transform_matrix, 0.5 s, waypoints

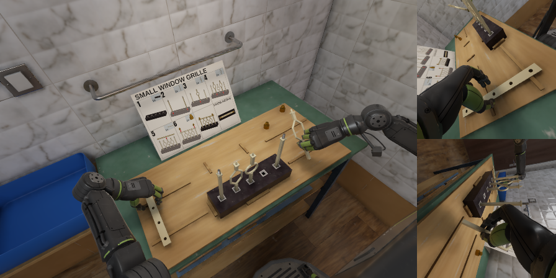R 420 -236 114, 64 4 -77, -1 100 5, 5, tips 15 36 124, 23 55 126, 5 56 125, -10 42 56, -22 42 51. L 536 341 63, 1 0 -100, 3 100 0, 37, tips 15 -21 124, 23 -73 126, 6 -73 125, -10 -40 66, -22 -39 60. Base. Camera 132 265 731, 61 -27 -74, -49 -87 -10
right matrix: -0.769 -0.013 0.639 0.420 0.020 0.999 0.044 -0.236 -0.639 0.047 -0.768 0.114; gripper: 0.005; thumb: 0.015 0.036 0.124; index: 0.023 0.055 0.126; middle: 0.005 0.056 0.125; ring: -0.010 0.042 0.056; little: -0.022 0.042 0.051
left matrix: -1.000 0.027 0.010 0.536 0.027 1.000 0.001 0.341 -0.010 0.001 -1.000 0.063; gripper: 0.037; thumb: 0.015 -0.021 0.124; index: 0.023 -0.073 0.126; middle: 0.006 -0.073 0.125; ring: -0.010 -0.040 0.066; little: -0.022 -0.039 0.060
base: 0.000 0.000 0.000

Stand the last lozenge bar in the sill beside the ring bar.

right matrix: -0.262 -0.045 0.964 0.390 0.046 0.997 0.059 -0.180 -0.964 0.060 -0.260 0.142; gripper: 0.000; thumb: 0.018 0.057 0.116; index: 0.022 0.043 0.120; middle: 0.005 0.046 0.120; ring: -0.010 0.042 0.057; little: -0.021 0.041 0.051
left thumb: 0.015 -0.020 0.124; index: 0.023 -0.072 0.126; little: -0.021 -0.039 0.059
